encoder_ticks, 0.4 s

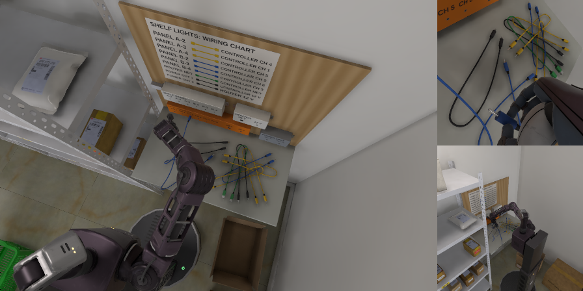R joints 117 14 -131 89 115 -70 147, 507 -41 1006, -4 44 -90, 3 -90 -44, 2, tips 13 27 90, 16 47 91, 6 37 54, -8 35 48, -18 35 44. Torso joints 695. Base. Camera 250 -314 1977, 31 10 -94, 31 -95 1
3374,2206,562,3061,3356,1249,3718,2,13,27,90,16,47,91,6,37,54,-8,35,48,-18,35,44,695,0,0,2048

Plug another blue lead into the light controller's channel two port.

3211,2200,526,2837,3363,1246,3747,0,14,31,88,16,43,90,6,37,55,-8,36,48,-18,35,44,693,0,0,2048
